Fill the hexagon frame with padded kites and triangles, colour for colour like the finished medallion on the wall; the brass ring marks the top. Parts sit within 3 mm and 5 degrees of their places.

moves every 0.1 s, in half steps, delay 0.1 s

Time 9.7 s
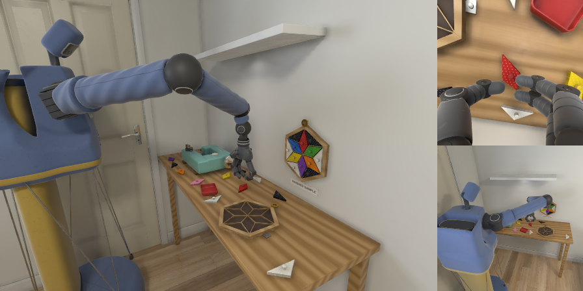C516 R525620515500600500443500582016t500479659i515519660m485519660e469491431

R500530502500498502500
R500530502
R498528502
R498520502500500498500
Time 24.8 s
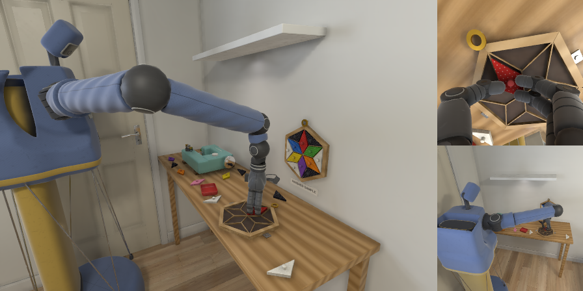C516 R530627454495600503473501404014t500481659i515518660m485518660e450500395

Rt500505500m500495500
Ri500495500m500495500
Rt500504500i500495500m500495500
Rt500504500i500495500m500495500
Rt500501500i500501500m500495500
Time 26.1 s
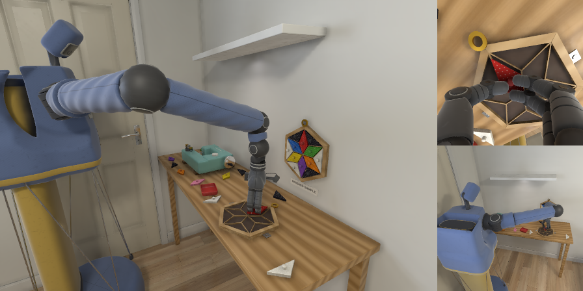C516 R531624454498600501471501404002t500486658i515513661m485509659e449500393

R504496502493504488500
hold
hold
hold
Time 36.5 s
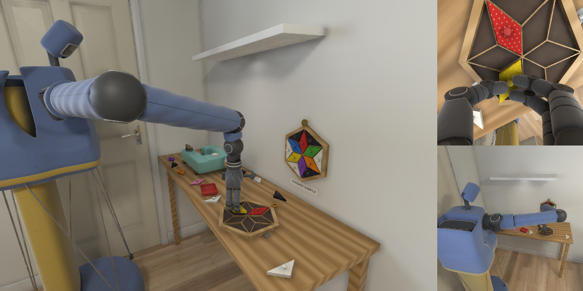C516 R510624456500600500480500402002t500485659i515512661m485509659e439504381

R498500498494504498500
R498502498
R498502502498502500500
R494504502
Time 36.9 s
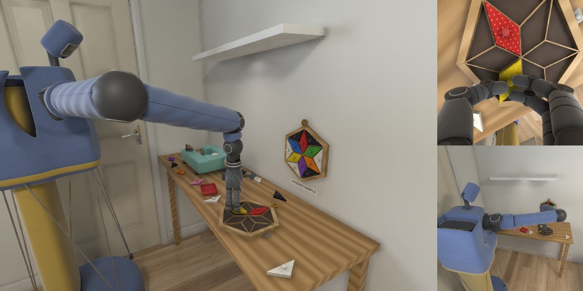C516 R510625455501600498478498403002t500485659i515512661m485509659e440504382

R492506502
R494508500
R498506500
R500504500
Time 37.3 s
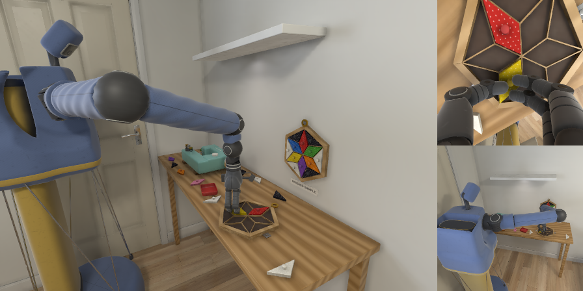C516 R510627456501600498477498403002t500485659i515513661m485509659e440505382

R498502500
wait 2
R498498500t500501500i500497498
R498496500t500501500i500499500
Rt500498500i500502500m500502500
Rt500497500i500503500m500503500
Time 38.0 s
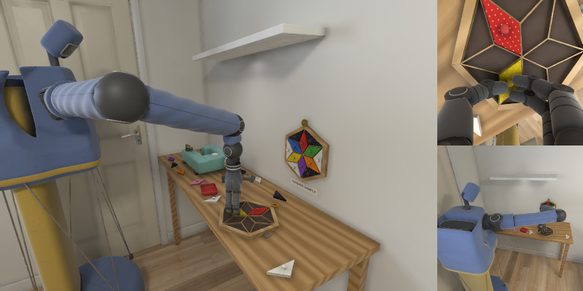C516 R510628455501600498478498403004t500484659i515513661m485510659e440505382

Rt500495500i500504500m500505500
R496496502t500494500i500506500m500508500
Rt500495500i500504500
R498494502t500496500m500505501
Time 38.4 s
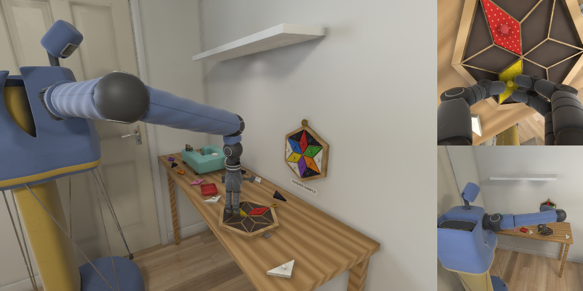C516 R510628456501600498477498403016t500479659i515518661m485516659e440505382

R498490502t500499500i500500499
R496482504500502500500t500502500i500500499
R490466507500506496500
R483450519500514492500
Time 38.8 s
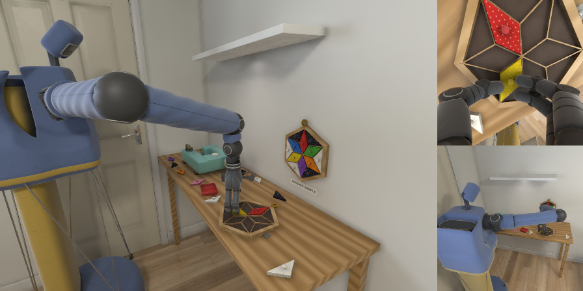C516 R509624456502600498476498403017t500479659i515519660m485518660e439504381

R468444538501526484500
R453448556503540480500
R440462571505550486500e500492500
R436478581508558494500e519488519
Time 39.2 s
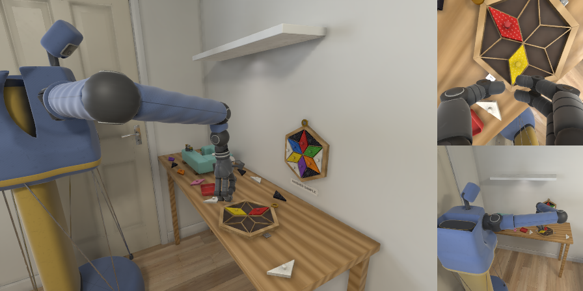C516 R501615467513599498451505413016t500480659i515519660m485518660e436504379

R437494585510560501500e530488532
R438508579510558507500
R446522567507550516500
R459534550505538522500
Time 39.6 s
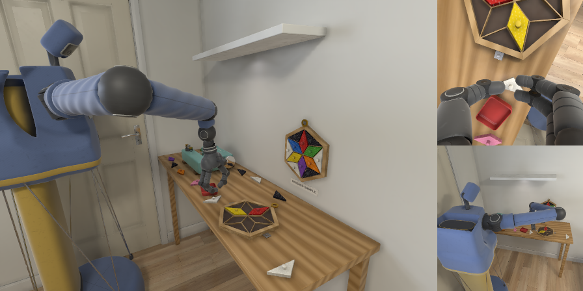C516 R489616483509600499421507440016t500480659i515519660m485518660e444501387

R476538531503524518500
R487534515501512510500
R492518506
hold
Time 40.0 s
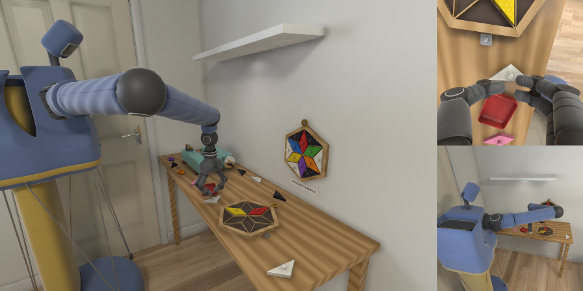C516 R485624487500600500414500449016t500480659i515519660m485518660e449503392

hold
hold
R502508498
R504520498
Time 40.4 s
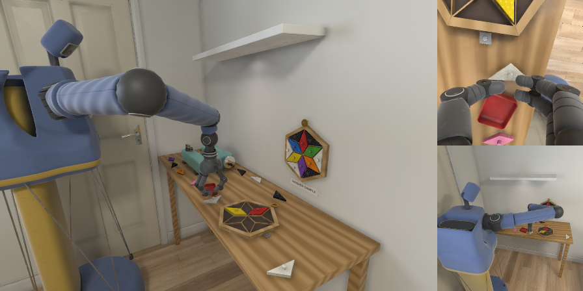C516 R486625487500600500414500449016t500480659i515519660m485518660e449503392

R502526498e504506504
R498520500e504502504
R496512500
R496508500
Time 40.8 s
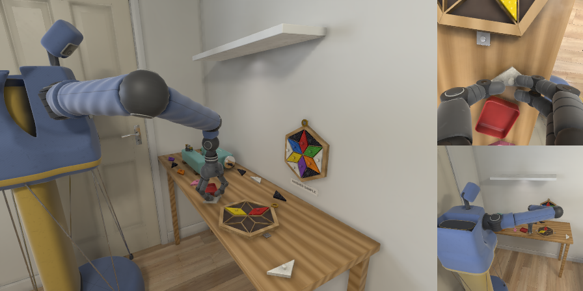C516 R486629487500600500414500449016t500480659i515519660m485518660e449504393

R498504500
hold
hold
Rt500504500i500496500m500496500
Rt500505500i500495500m500495500
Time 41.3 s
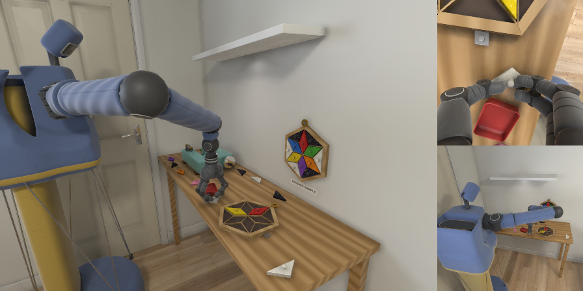C516 R486630487500600500414500449015t500481659i515518660m485518660e450504393

Ri500495500m500495500
Rt500504500i500495500m500495500
Rt500504500i500495500m500495500
Rt500499500i500500499m500495500
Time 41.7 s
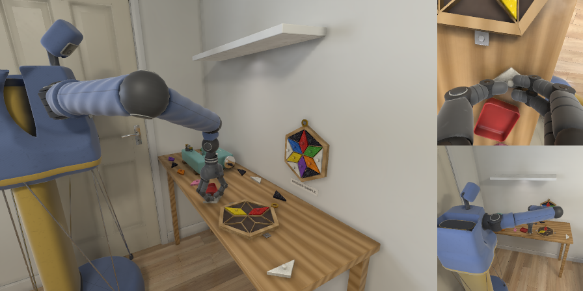C516 R486630487500600500414500449004t500485659i515513661m485511660e450504393

Rt500500499i500499499m500498500
Rt500502498i500497498m500500499
Rt500503498m500500499
R498490500
